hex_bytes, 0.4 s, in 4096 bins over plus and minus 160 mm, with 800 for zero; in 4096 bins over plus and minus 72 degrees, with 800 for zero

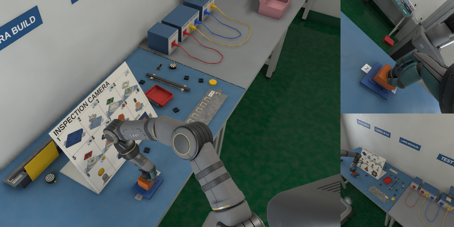R -82 1017 614, 0 100 1, 82 0 -57, 24, tips 14 18 104, 17 55 105, 3 54 105. Base. Camera 1092, 0 75 67, 100 0 0

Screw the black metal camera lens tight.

800800800800800800A807E76C28508098D583F7F986A825800800800
